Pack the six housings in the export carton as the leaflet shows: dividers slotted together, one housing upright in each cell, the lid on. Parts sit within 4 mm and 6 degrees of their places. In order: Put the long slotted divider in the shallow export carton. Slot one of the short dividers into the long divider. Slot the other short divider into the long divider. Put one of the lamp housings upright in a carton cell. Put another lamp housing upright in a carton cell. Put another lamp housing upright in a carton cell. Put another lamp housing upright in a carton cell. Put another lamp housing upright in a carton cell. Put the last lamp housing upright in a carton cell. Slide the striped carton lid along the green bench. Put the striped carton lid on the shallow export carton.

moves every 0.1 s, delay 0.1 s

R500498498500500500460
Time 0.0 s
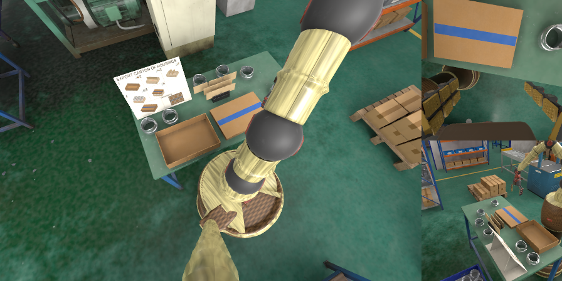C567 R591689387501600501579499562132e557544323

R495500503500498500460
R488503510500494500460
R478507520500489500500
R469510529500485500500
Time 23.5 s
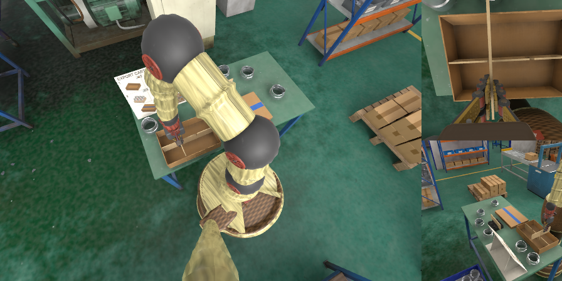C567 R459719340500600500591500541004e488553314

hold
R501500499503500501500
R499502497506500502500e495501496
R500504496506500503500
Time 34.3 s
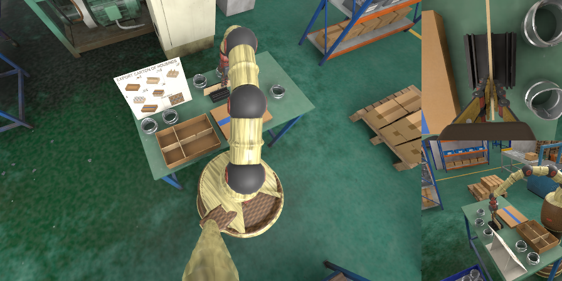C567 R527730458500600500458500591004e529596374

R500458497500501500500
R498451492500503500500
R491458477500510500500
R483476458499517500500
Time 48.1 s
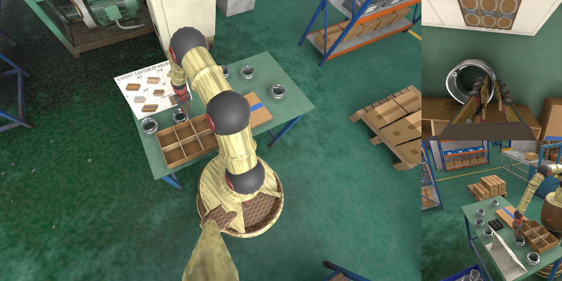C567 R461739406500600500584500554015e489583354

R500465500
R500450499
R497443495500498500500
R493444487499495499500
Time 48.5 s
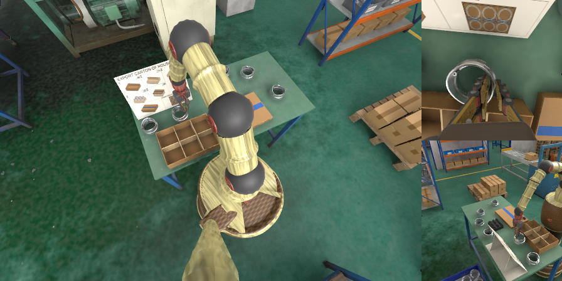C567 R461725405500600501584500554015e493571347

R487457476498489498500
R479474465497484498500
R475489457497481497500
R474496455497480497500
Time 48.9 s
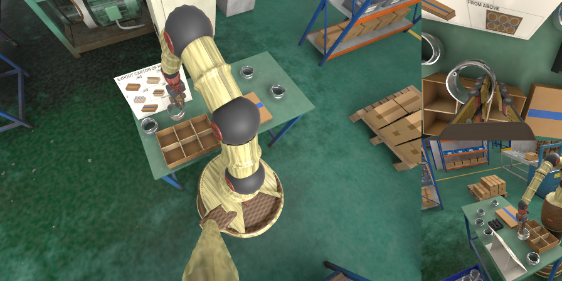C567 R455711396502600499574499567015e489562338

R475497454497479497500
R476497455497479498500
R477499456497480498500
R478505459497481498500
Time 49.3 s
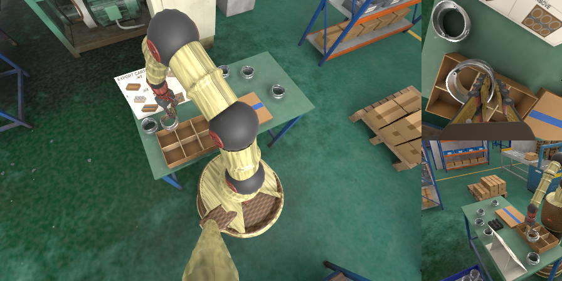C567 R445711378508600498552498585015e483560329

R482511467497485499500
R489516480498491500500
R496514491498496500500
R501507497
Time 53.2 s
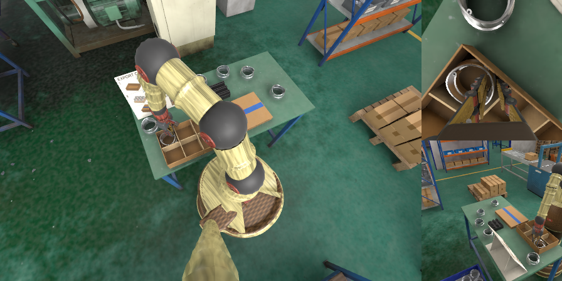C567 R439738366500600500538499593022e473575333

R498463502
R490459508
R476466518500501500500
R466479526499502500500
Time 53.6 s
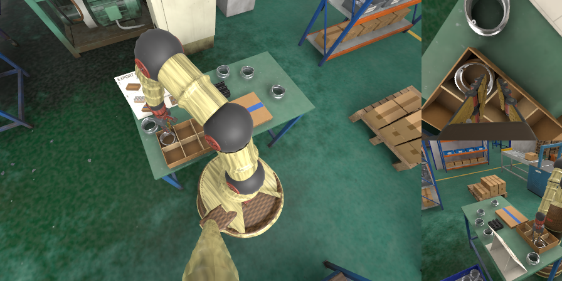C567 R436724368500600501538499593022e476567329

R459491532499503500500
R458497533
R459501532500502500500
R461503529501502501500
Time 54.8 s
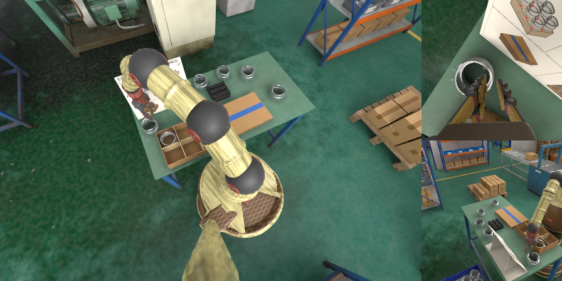C567 R406728391500600500543500591022e463587339

hold
hold
hold
hold
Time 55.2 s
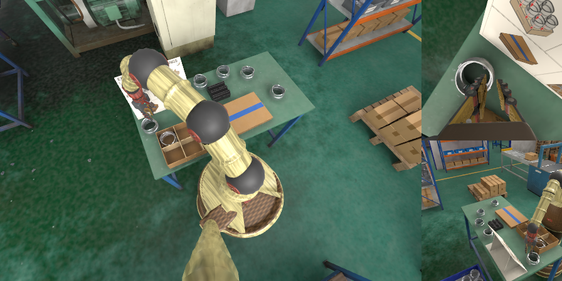C567 R406729391500600500543500590022e462587339

R502497500
hold
R502498501
hold
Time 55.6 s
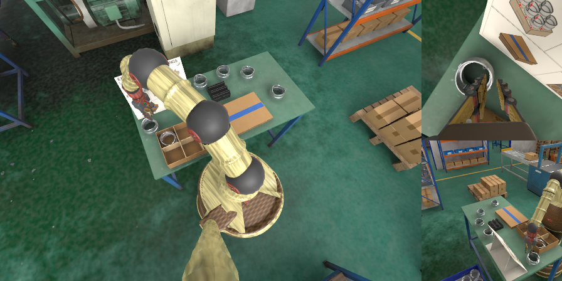C567 R406728391500600500543500590022e462587339

hold
R502498499
R502498499500500500514
R501503498500499500500
R500509498
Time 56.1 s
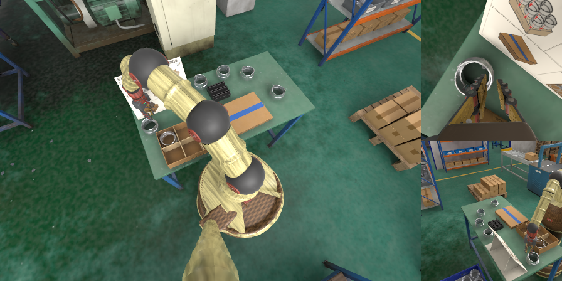C567 R406729391500600500543500590022e462588339

R500513497
R500512499500499501500
R501511500
R502511500
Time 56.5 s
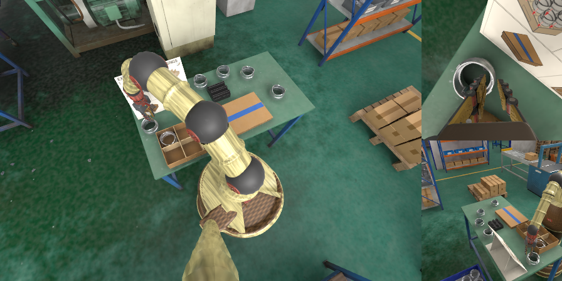C567 R405734391500600500542500591033e461591340

R502510499
R501509499
R501505500
hold
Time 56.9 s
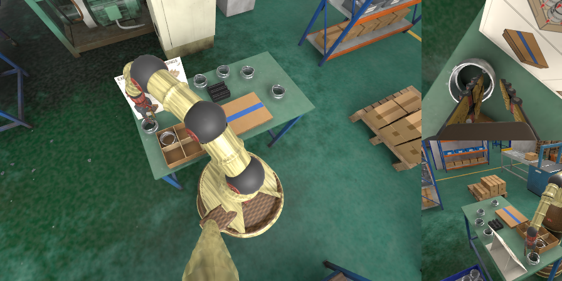C567 R405739391500600500542500591036e460595341

hold
hold
hold
R502498499500500500464
hold
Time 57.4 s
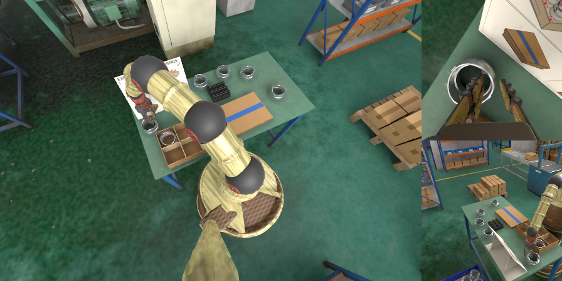C567 R405739391500600500542500591036e460595341

hold
R501498500
hold
hold
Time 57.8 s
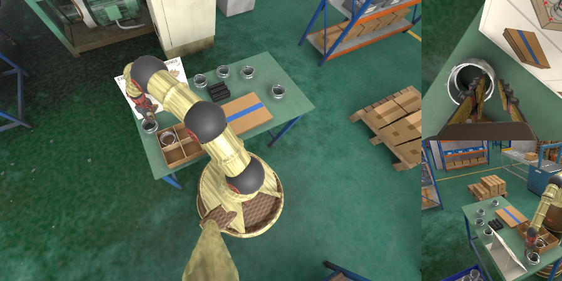C567 R405739391500600500542500591020e460595341

hold
hold
hold
hold
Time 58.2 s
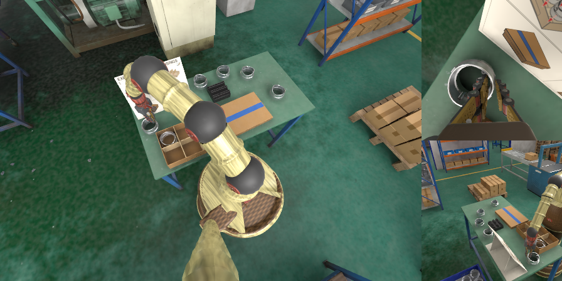C567 R406739391500600500542500591016e460595341

R502494500
R501485500
R501471500
R501456499
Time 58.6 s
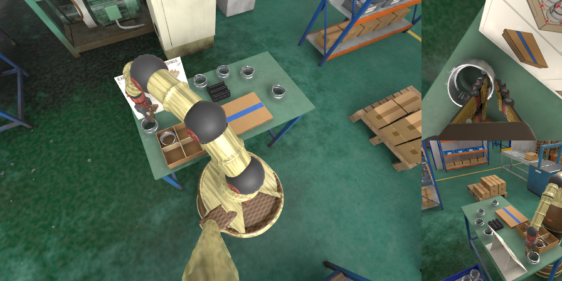C567 R406734390500600500542500591015e462591340

R505447496500503500500
R511446487500509500500
R520454477501515500500
R528468466501521500500
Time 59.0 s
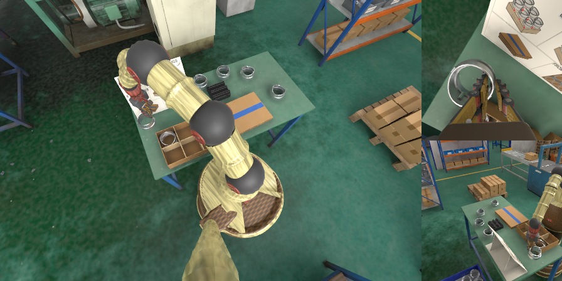C567 R409715386499600502551499586015e468575333

R534481459501526500500
R537492455501528500500
R536496455501529500500
R536497455501529500500
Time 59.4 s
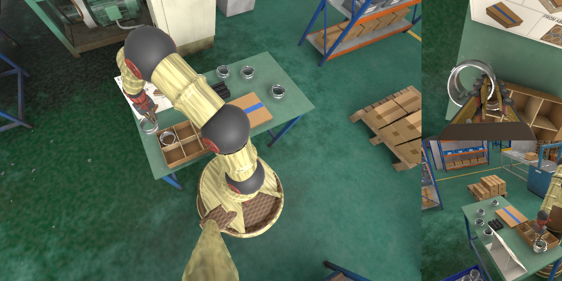C567 R422711369499600505579498561015e475562323

R537497455501529501500
R538497455502529501500
R538497455501529501500
R537497455501529500500
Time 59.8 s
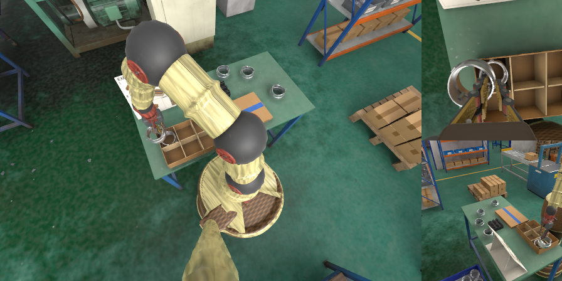C567 R436711352500600508597498525015e482554312

R537498455501529500500
R536498455502528500500
R535500457502528501500
R534504460501526501500
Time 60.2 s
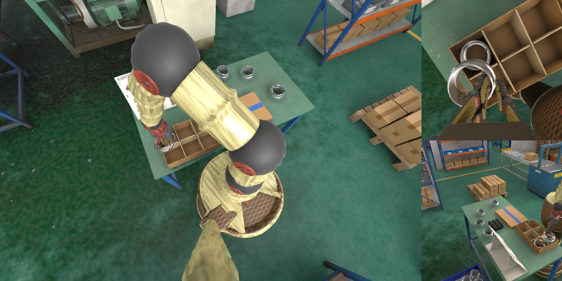C567 R450711334502599511599499486015e489549302

R529510467501522501500
R519515479500514500500
R508515490500507500500
R503509497
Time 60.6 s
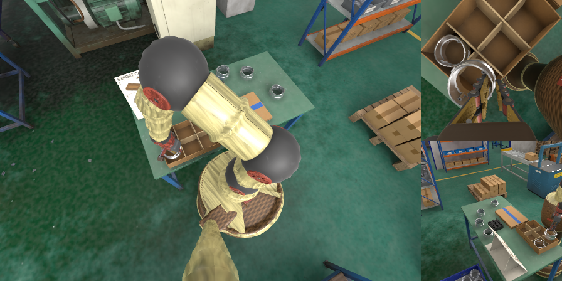C567 R457717325505599510594499465015e489552299

hold
hold
hold
R500501499500501502500
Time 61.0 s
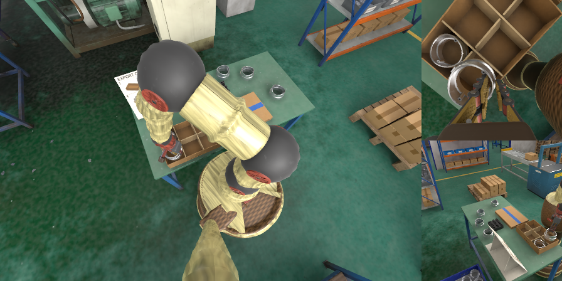C567 R458718324505599510594499465015e489552298

R498505499500503503500
R498508499
R500506499501501502500
R500504497
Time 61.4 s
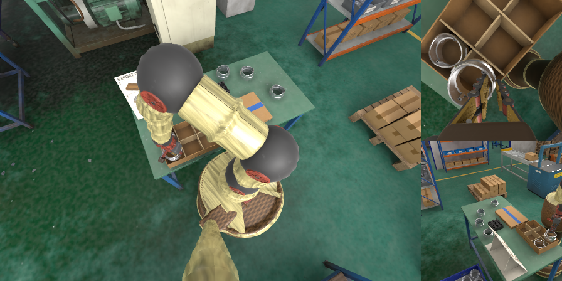C567 R457721324503599510593502462015e488555299

R500502496500500501500
R501504497496500502500
R502508502492500503500
R504513505491500503500
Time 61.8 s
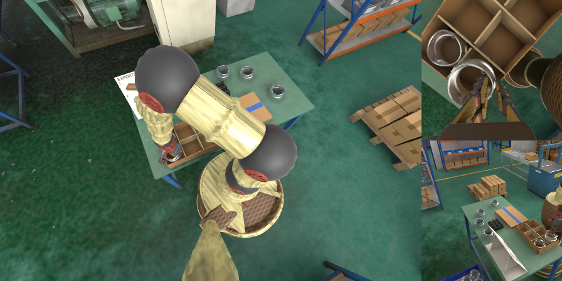C567 R456723324500600506593502462015e484555304

R503516506494500503500
R502519503e484516518
R503521500500500501500e483520514
R502521499
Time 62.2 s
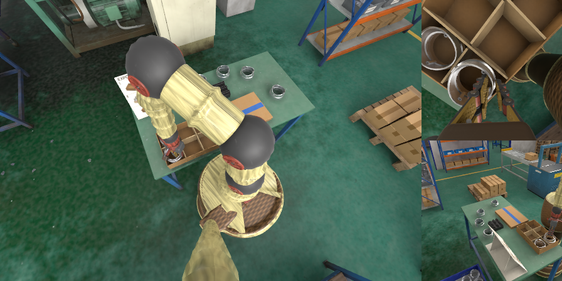C567 R457732324498600500592502462015e477561311

R501520500
R501514500500500501500
R502509500
hold
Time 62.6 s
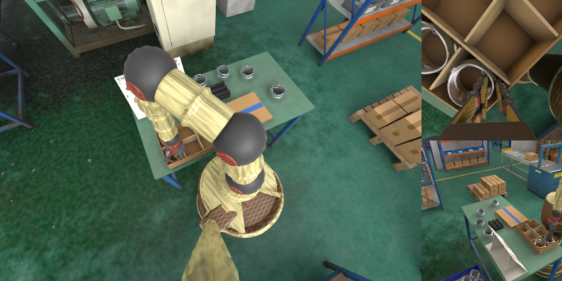C567 R457739325498600500592502462015e475567314

hold
hold
hold
R501499500500500500510
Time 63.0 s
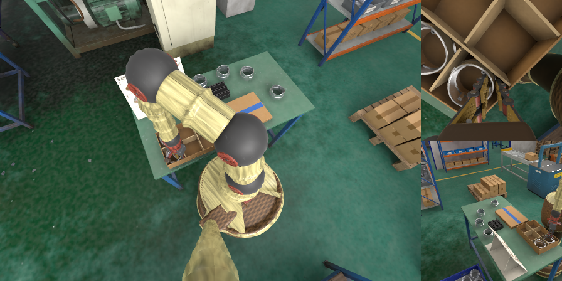C567 R457739325498600500592502462015e474567314

R501499500500500500507
hold
hold
R501497499
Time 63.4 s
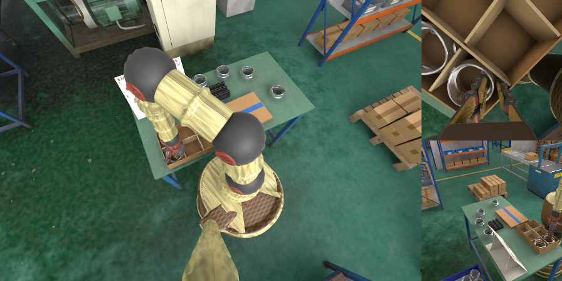C567 R457739325498600500592502462025e474567314

R502487499
R501474500
R501459501
R501451500
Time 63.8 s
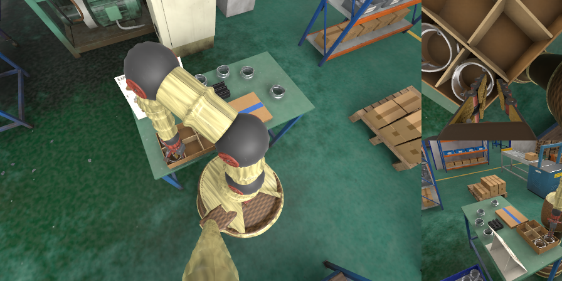C567 R457730325498600501592502462022e479560311

R502455500
R501466500
R501482500
hold
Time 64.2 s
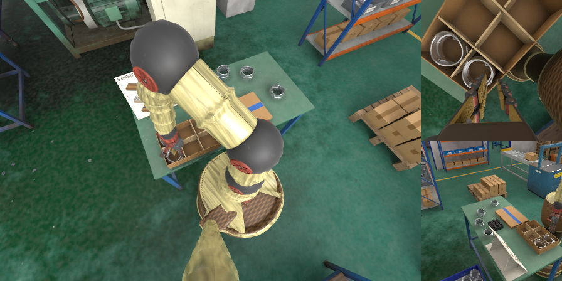C567 R456716325497600501592503462022e487549306

hold
hold
hold
B499498501
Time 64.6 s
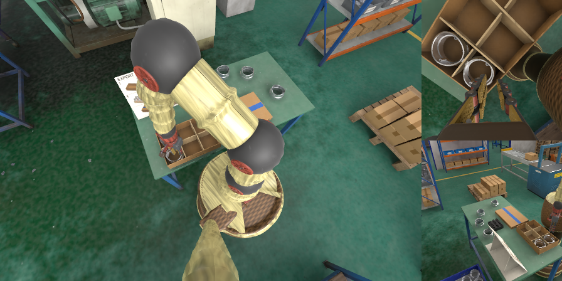C567 R457717325498600500592502462022e487549305

B497492504
B494484510
B491474515
B489465520
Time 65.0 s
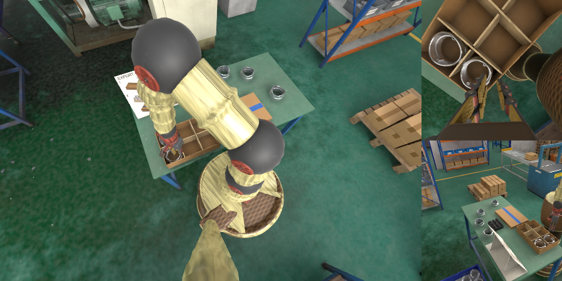C567 R458716325498600500592502462022e489549306

B486458524
B484452528
B482447531
B482443533
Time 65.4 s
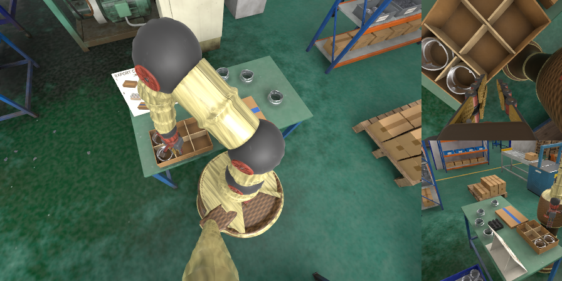C567 R457716325498600500592502462022e488549306

B481441534
B481440534
B481441534
B482444532
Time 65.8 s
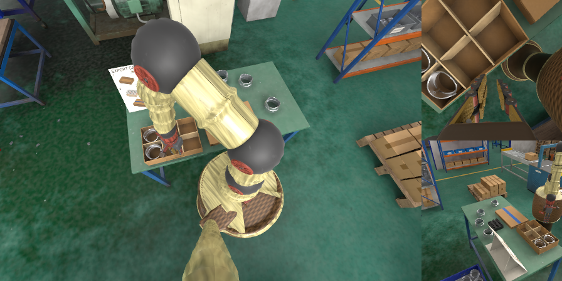C567 R457716325498600500592502462022e487549306

B483449529
B485455526
B487462522
B489469518
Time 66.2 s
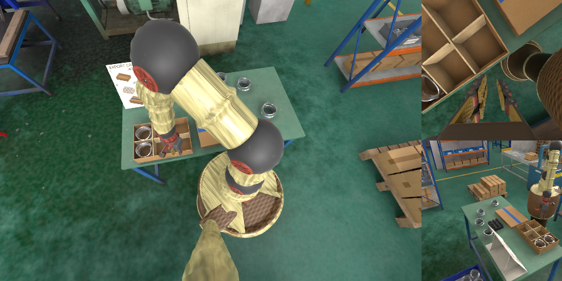C567 R456717325498600500592502462022e485549305

B492478512
B496488507
hold
hold
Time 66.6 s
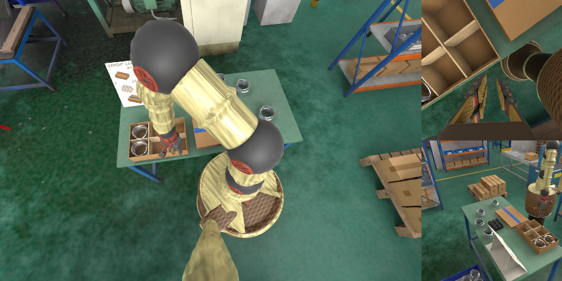C567 R456717325498600500592502462022e485549305

hold
hold
hold
hold
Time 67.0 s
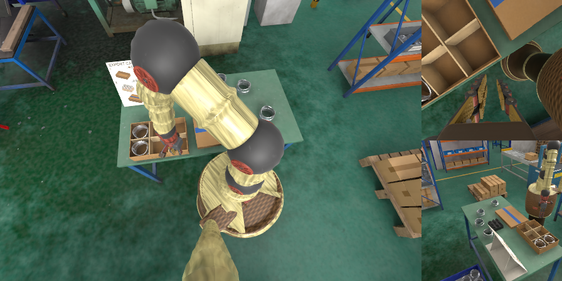C567 R457716325498600500592502462022e487549306

hold
hold
hold
R503499510
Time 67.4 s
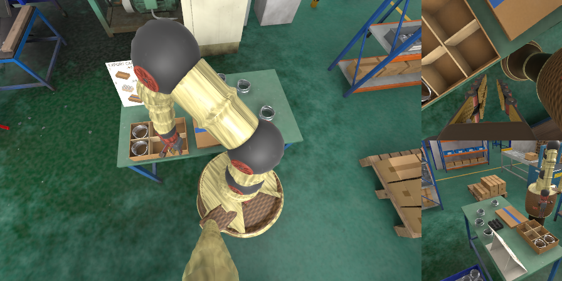C567 R457717325498600500592502462022e487549306

R506499522
R509500538
R510501549
R510501556500499500500
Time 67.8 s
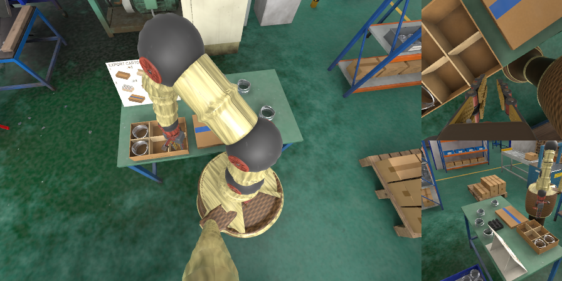C567 R459717338498600500592502462022e489551314

R511501557
R511501557
R512501556
R511501556
